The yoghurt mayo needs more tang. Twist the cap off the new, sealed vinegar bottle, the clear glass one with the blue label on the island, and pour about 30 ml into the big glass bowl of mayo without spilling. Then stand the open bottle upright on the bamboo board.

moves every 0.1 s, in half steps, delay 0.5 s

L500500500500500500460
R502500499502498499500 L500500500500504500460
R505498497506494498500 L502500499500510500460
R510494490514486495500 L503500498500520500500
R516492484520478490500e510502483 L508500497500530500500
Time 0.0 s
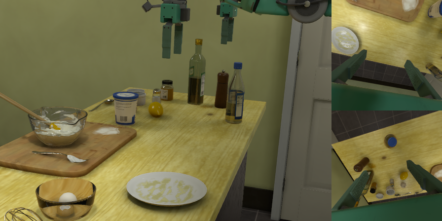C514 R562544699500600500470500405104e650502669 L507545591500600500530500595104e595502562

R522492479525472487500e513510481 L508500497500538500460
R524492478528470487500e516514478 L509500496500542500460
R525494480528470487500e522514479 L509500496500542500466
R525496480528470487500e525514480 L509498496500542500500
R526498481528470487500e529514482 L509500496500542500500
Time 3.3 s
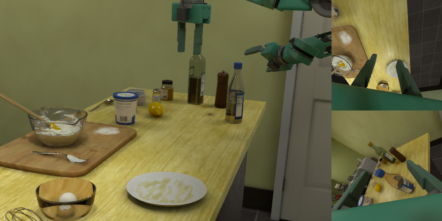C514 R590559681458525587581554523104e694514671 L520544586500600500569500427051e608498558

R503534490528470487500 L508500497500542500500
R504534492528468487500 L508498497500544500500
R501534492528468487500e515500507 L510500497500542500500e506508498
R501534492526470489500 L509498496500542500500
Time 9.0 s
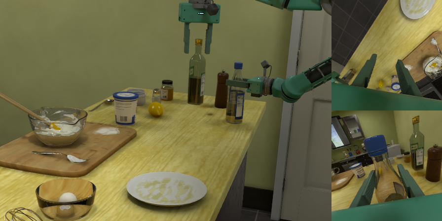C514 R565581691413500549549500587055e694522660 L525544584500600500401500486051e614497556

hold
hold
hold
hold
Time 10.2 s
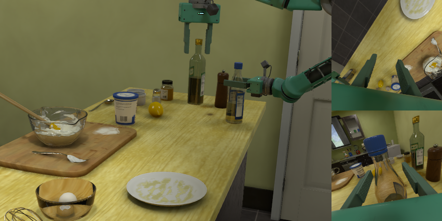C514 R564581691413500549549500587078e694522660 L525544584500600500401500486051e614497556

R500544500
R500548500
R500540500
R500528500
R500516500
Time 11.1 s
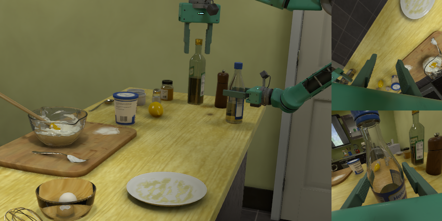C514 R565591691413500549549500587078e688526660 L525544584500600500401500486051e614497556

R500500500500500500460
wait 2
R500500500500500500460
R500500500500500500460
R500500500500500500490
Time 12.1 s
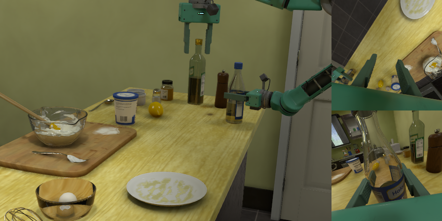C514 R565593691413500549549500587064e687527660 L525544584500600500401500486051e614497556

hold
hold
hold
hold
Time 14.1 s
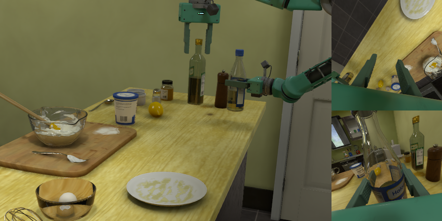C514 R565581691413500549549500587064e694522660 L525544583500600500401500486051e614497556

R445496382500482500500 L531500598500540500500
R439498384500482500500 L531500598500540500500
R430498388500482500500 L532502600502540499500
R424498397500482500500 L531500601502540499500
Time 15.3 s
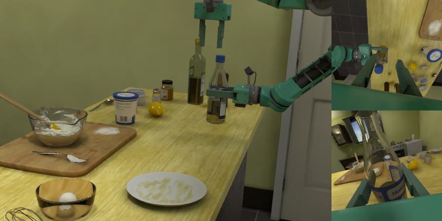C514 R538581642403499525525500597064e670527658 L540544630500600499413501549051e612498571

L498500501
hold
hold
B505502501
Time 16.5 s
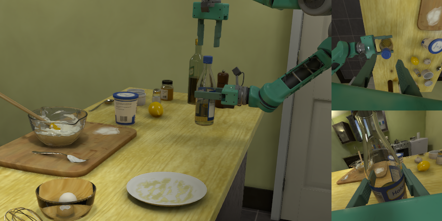C514 R527581637402500521521500598064e659526655 L536544635500600500417500556051e605498573

B562529510
B559528510
L500500500 B555527510
B548523508
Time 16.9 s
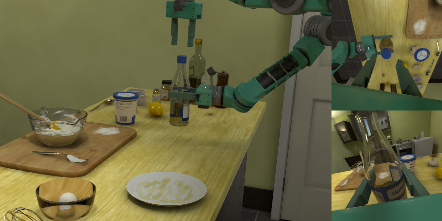C514 R503581630402500519519500598064e634526651 L513544628500600500416500554051e584498568

B541519507
B532515505
B522511504
B511505502
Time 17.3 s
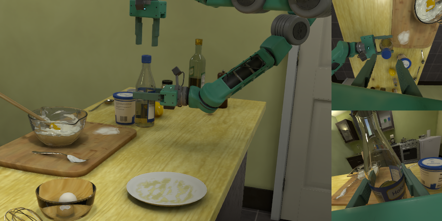C514 R474581622401500516516500599064e605526647 L484544620500600500414500551051e557498562

hold
hold
hold
hold
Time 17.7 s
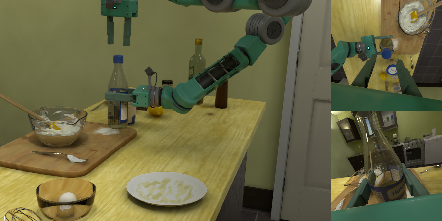C514 R454581615401500514514500599064e584526643 L463544613500600500413500550051e538498557

hold
hold
L500500500500500500494
L500506500500502500500
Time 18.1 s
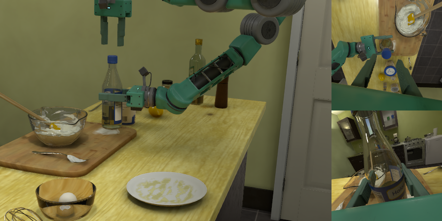C514 R451581614401500514514500599064e581526642 L461544612500600500413500549051e535498556

L500514500500504500500
L498528501500508500500
L498540501500512500500
L498546501500514500500
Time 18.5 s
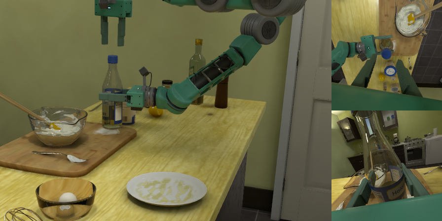C514 R451581614401500514514500599064e581526642 L461544612500600500413500549051e535498556

L500546500500514500500
L500534500500510500500
L500524500500506500500
hold
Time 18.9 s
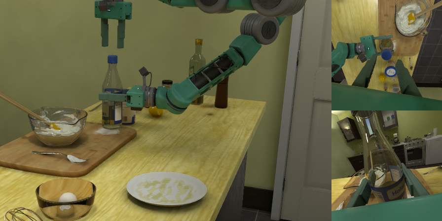C514 R451581614401500514514500599064e581526642 L461546612500600500414500551046e535499556

hold
hold
L500500500500502500460
L500500500500502500460
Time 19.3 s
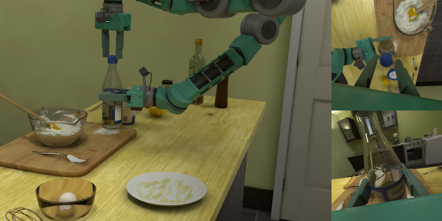C514 R451581614401500514514500599064e581526642 L461555612500600500419500559045e536502556

L500500500500500500460
hold
L497500499
L497500499500500500461
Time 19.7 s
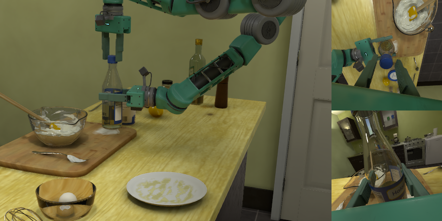C514 R451581614401500514514500599064e581526642 L461556612500600500420500560045e536502556

hold
hold
L500500500
hold
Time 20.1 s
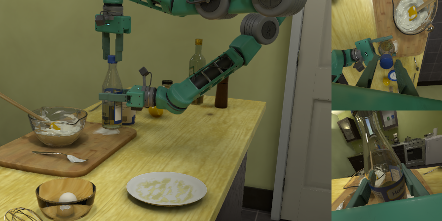C514 R451581614401500514514500599064e581526642 L461556612500600500420500560039e536502556

hold
hold
hold
hold
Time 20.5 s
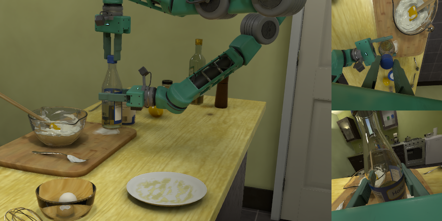C514 R451581614401501514514500599064e581526642 L461556612500600500420500560031e536502556

L498500501500488500500
L498500501500468500500
L498498501500436500500
L498498501500402500500
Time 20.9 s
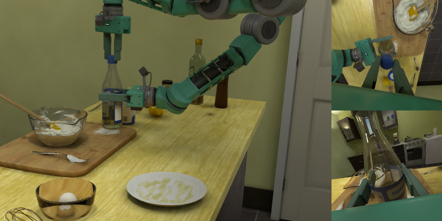C514 R451581614401501514514500599064e581526642 L461556612500600500420500560030e536502556

L499498498500382500500
L500498500500376500500
L500498500500376500500
L498498501500378500500
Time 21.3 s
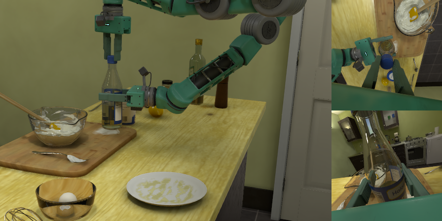C514 R451581613401501512512500599064e582526643 L461556612500600500416500555030e536503556

L498498501500378500500
L498498501501380502500
L498498501501380502500
L498498501501378502500
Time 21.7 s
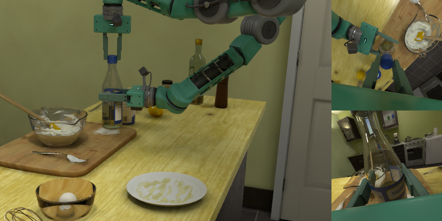C514 R451581614401501514514500599064e581526642 L461556612500600500401500488030e535506556

L498498501501378502500
L498498501501378502500
L498498501501378502500
L498498501501378502500e497510502
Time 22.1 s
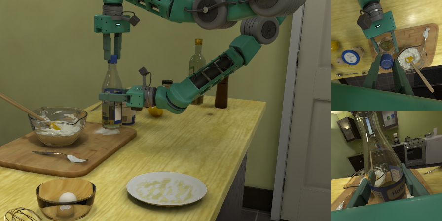C514 R451581614401501514514500599064e581526642 L461556612500600500440500420030e535509556

L498498501501378502500
L497498499501380502500
L497498499501380502500
L497498499501380502500
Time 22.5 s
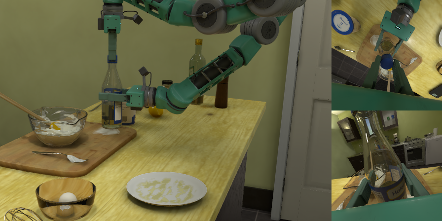C514 R451581614401500514514500599064e581526642 L461556612500600500516500401030e534512557

L498498501499380503500
L498498501498380501500
L498498501498378501500
L497498499501378502500
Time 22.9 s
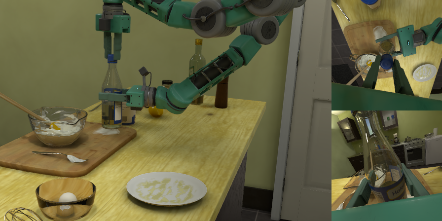C514 R451581614401500514514500599064e581526642 L461555612500600500583500444030e534515557

L497498499501378502500
L497498499498380501500
L498498501498390501500
L498498501498412501500
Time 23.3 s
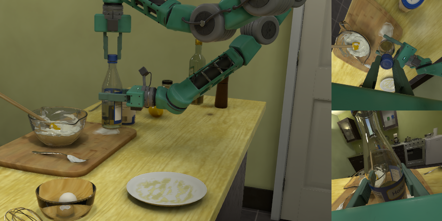C514 R451581614401500514514500599064e581526642 L461555612500600500598500520030e533517557

L500498500500442500500
L500496500500472500500
L500496500
hold
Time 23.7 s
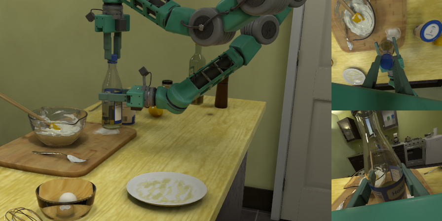C514 R451581614401501514514500599064e581526642 L461555612500600500553500585030e533520558

hold
hold
Re493490497 L500492500e503488498
L499484498e502486499
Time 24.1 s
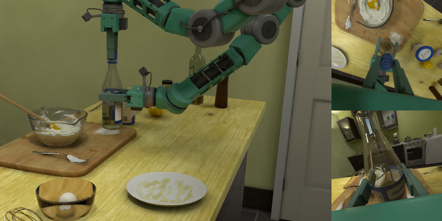C514 R451581614401501514514500599064e581526642 L461555612500600500512500599030e532521558

L505472488500502500500
L513472471500504500500
R498496501504500500500 L527478444500508500500
R493494504509500499500 L536494420500510500500
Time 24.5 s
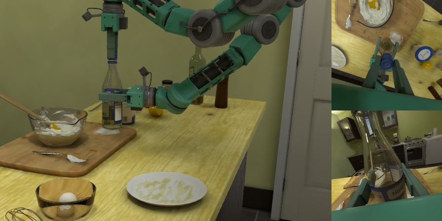C514 R451581614401501514514500599064e581526642 L461554612500600500512500599030e532521558

R486494508517502497500 L544518406499512498500
R481494511523502496500e493500497 L546534401499514498500e575512434
R476492514529502494500 L545552403499514498500e579514437
R475494517535502493500 L543562407500514500500
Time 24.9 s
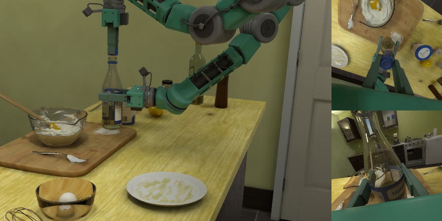C514 R451581614401500514514500599064e580524642 L462550610500600500513500599030e533519557

R472498519537504492500 L542574414500514500500
R471496517538504494500e473490493 L538580419500514500500
R469498518538502494500e473490493 L533586427497514499500
R472502519538502494500e473488493 L530594433498514501500
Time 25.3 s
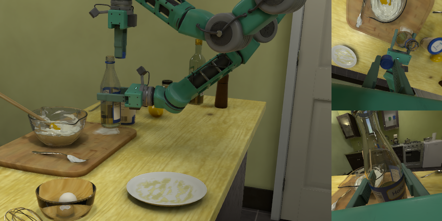C514 R449580615401500514514489598064e579524642 L470552593500600500521500598030e544522546

R472504519537502492500 L527600444500514500500
R471504517537502492500 L523606449500514500500
R471506517540502493500 L518608457500514500500
R474510518540502493500 L516612465498514501500
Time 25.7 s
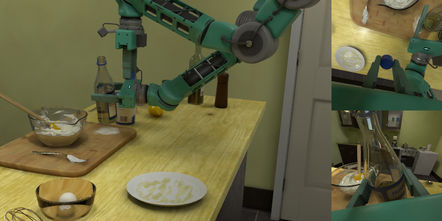C514 R444580618401501516515466593064e576523640 L478565576500600501530499595030e560527536

R474512518538504494500 L513616471500514500500
R474510518538504494500 L509616480501514502500
R473512516538502494500 L503608486501514502500
R474514515537502492500e469504495 L503596493501512502500e500502500
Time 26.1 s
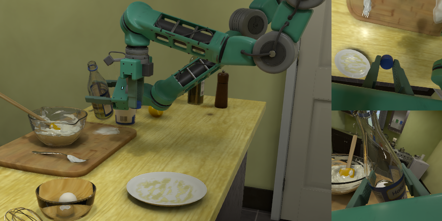C514 R438581622402502518514443581064e570522639 L483584565500600500539500592030e571531531

R479516515535502493500e472506496 L501572497e497498502
R479510512531502493500 L499548498500504500500
R485508509525502495500e482504497 L497526499e492498502
R490504506516502495500e490508499 L497512499
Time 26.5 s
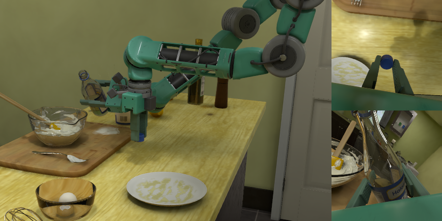C514 R432583626402500521512421560064e561521637 L486609558500600500548500588030e575534530

R495502503 L500504500
hold
R498498501
hold
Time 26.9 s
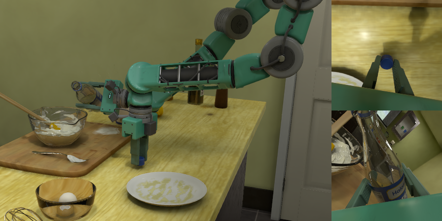C514 R429586628402500522509410543064e557522637 L487622558500600500552500585030e574534531

R500498500503500501500
hold
hold
hold
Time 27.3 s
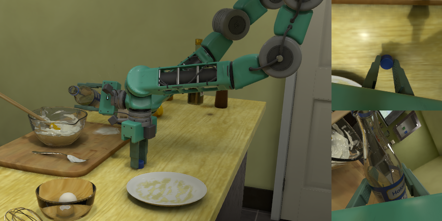C514 R428587629403501523508407537064e556523636 L486623558500600500553500585030e573534531

R498498501504500500500 L500502500500500500514
R499498503511500498500
R500496504517500497500
R501496506522500494500
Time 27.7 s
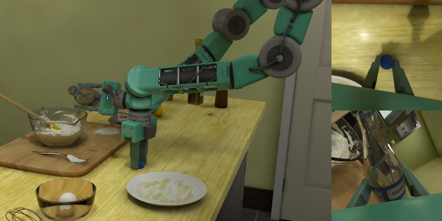C514 R428587629403500523508407536064e556523636 L486623558500600500553500585030e573534531

R500496507526500494500
R500494507526500494500
R501494506523500496500
R500490504519500496500
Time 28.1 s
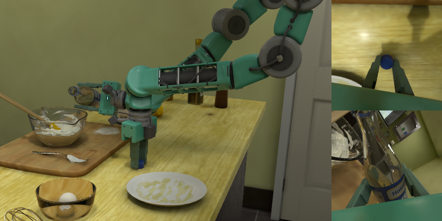C514 R428587629403500523508406534064e555523636 L486623558500600500553500585031e573534531

R499490503514500496500
R498488501512500497500 L498498501
R498492501511500498500 L498488501
R498490501511500498500 L499476498
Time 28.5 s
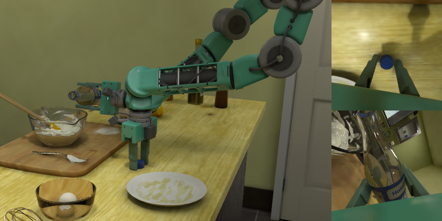C514 R428586631403500523504402519064e556522637 L487623558500600500553500585044e573534531

R498490501511500498500 L497454495
R500490500510500497500 L497434490
R500492500508500498500 L495416484
L495408480
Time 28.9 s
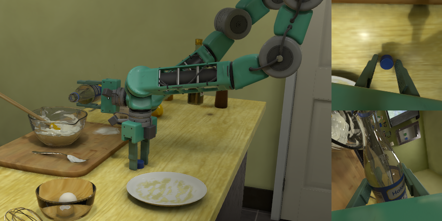C514 R428585631403500523502400509064e558522638 L486623558500600500553500585044e573534531

R498496501 L493404472
R498498501502500499500 L491408466
L489416462
L490430464
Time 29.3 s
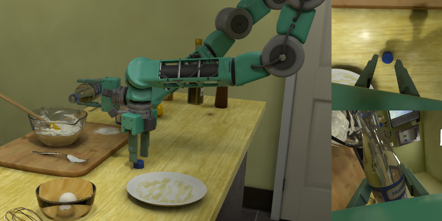C514 R428584631403500522500400502064e558522638 L486615557500600500553500585044e575533530

R500498500 L493448472
L495466480
L497484490
L498494497
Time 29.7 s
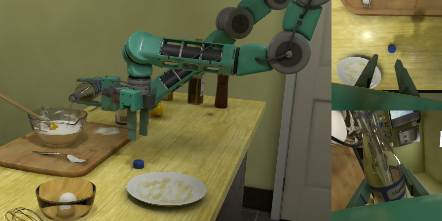C514 R428583631403500522500400500064e559522638 L485597552500600500553500585044e577531530

hold
L500500500
hold
hold
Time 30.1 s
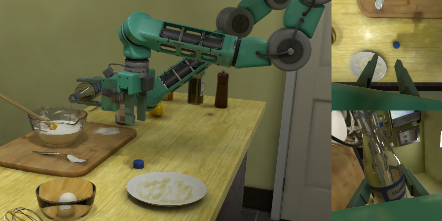C514 R428583631403501522499400500064e559522638 L484587546500600501553499585044e577529531

hold
hold
R499500498494500501500
R498504497486500504500
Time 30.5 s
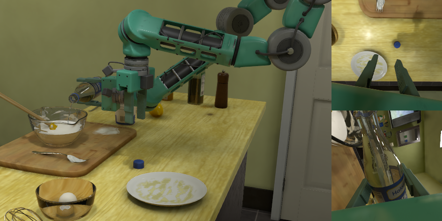C514 R428583631403501522499400500064e559521638 L484586546500600500553500585044e577529531

R497508495474500506500
R496510493466500509500
R498510492461500509500
R501510490461500509500
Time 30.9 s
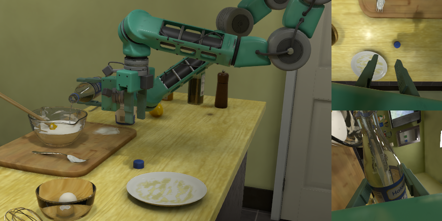C514 R428583631403501522499400500064e559521638 L484586546500600500553500585044e577529531

R506502487461500509500
R514494485461500509500e508502498 Le500508500
R521484481461500509500e532506502 Le500506500
R527482479461500509500
